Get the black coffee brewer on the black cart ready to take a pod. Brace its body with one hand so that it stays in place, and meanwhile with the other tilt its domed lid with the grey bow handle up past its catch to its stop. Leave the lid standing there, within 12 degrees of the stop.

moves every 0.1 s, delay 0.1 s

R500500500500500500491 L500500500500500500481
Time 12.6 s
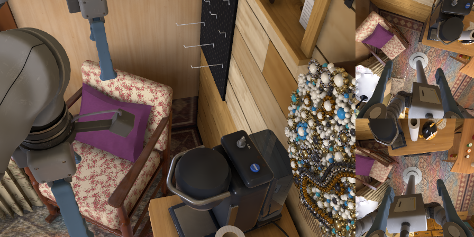C549 R460624320500600500531500405124e420599258 L458624405500600500531500405124e388603409

R503503501500496497500 L506503500500502499500
R507509503499490493481 L515508501499504496463
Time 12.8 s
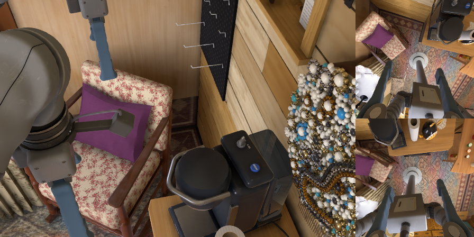C549 R460624320500600500531500405119e421599258 L459624405500600500530500405119e388603409

R513517506499482487500 L528515502499508493500
R518524510499474482490 L540521503498511489473
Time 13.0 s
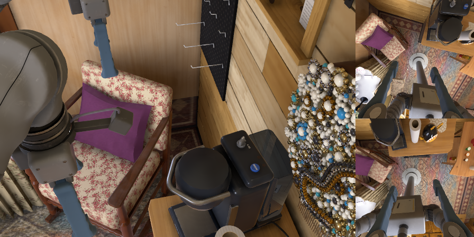C549 R462626320506600499538497408105e422600256 L462625405503600500527499404087e390605412

R523532514499466475500 L553526503497514485500
R528539518500459469490 L563532502496517481478
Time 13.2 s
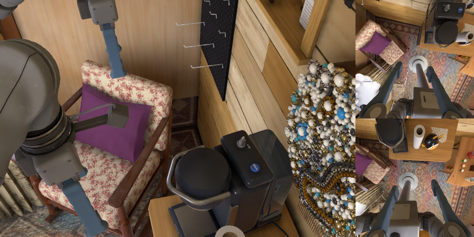C549 R465630322517599500552491415095e424602252 L469629405509600498520496402068e393609417

R530544522501454464500 L570535501496520479500
R530546524502453462490 L572537499495521478479
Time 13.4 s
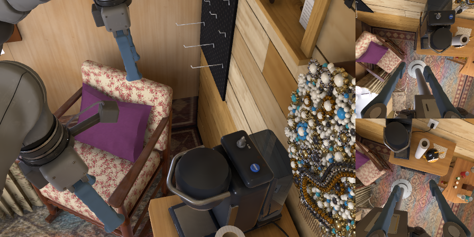C549 R470637325534594506568480429085e428606245 L479635406519598495510493401049e397615422

R528547525504452460500 L572537497495521478500
R526548526505452459490 L571538496495521478479
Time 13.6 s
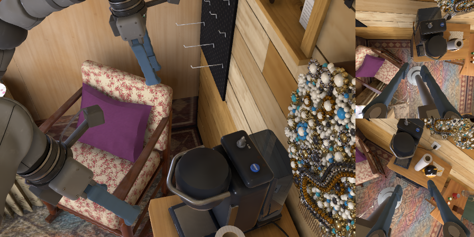C549 R475645328550585517578465448075e433611237 L490641406529595490497490401032e401621427

R525550527505452458500 L570538495495521477500
R522551527505453458490 L568538494496522477484
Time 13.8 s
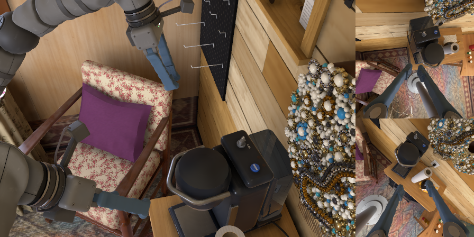C549 R479652332561571534579448467065e438620228 L501646405538591484485489402013e405628431

R520552528505454457500e533581449 L566538493496522477500
R517553528506455456495 L564538492496522477500
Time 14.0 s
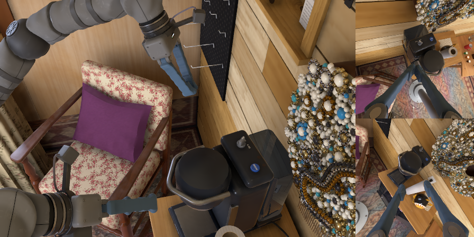C549 R483660337565556551571431484054e444631220 L512652404546586477472489405000e409635434

R512547523505462461500 L555533492496519480500
R506536517504472471500 L540524493497514485500
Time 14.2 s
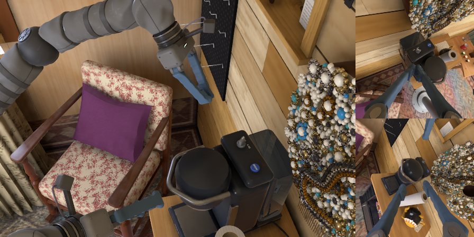C549 R486668341563539567556417496049e448645214 L521658403552579469460491409000e413643435

R501524511503482479500 L526516495498509490500
R501518507502488485500 L517511496499506493500
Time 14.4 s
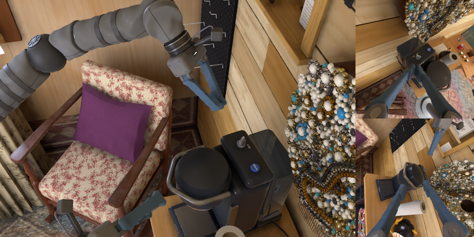C549 R486672343559530575544410501049e450653211 L526661402555575465454492411000e415647436

R502516506502491487500 L515510497499505494500
R503515506502491488500 L514510497499505494500
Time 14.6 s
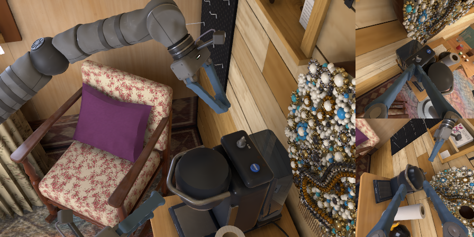C549 R486675344557525579538407502049e451658209 L529663401557574463452493413000e416649436

R501515507502491488500e506538495 L514509498499505494500
R501515507502491489500e509556495 L514509497499505495500
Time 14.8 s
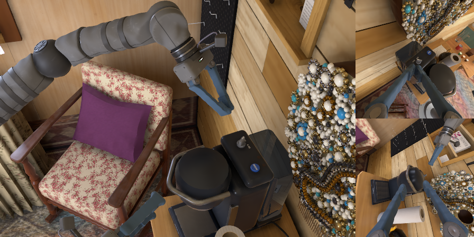C549 R486677345554520582531405503049e451662209 L531664401558571461449495414000e417651436

R500514506502492489500e509572498 L513508497499505495500
R501513505502493489500e506581500 L513508497499505495500
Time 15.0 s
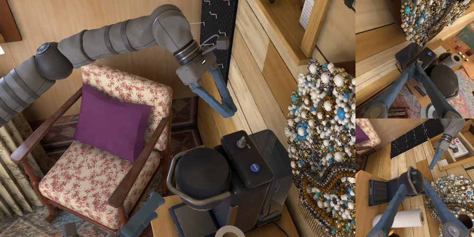C549 R486679347551517584526403504049e453672208 L533665400559570459447495416000e418652435

R502513503502494489500e501579501 L512508497499504495500
R502513503503494489500e497572502 L512508497499504496500
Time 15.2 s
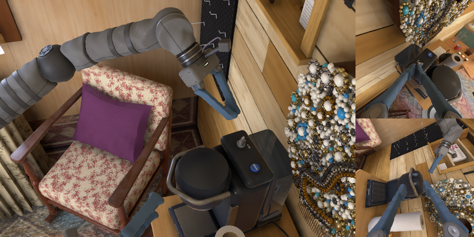C549 R486681347549513586520402504049e454684209 L535666400559568457444496417000e419654435

R502514503503494489500e493562502 L512508497500504496500
R500514504503494488500e491556503 L512508497499505495500
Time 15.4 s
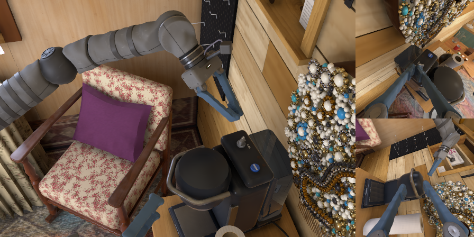C549 R487683348547509588514401503049e453695209 L537668399560567456443497418000e420655434

R500515505503493487500e489552503 L513508496499505495500
R499514504503494488500e489543503 L511508497499504495500
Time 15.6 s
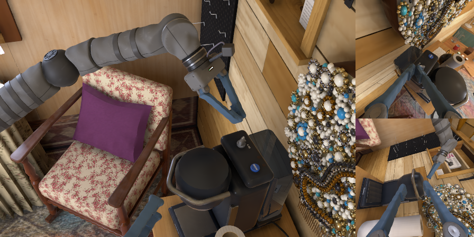C549 R486685349544505590507400502049e452703209 L538669399560565454440499420000e421657433

L508506498
hold
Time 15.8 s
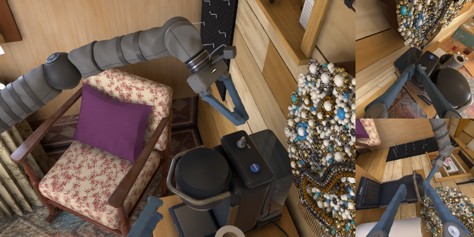C549 R487687349541501591501400501049e450708210 L540670398561563452439500421000e422658433

hold
hold
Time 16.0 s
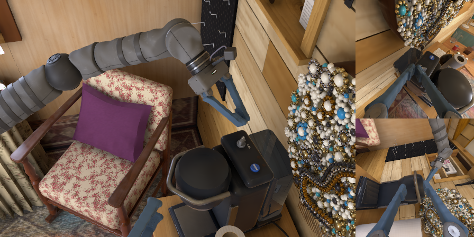C549 R486688349541500591500400500049e450709210 L540670398561563452438500421000e422659433

hold
hold
R506500512e507510515 L502509499
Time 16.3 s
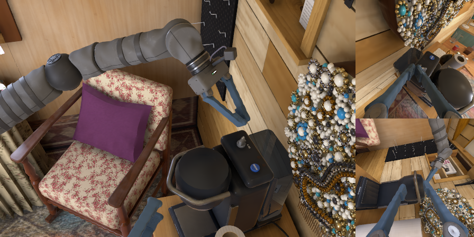C549 R486688349541500591500400500049e450709210 L540670398561563452438500421000e422659433

R511499524e513520529 L504518497
R516499534e518528542 L505524497
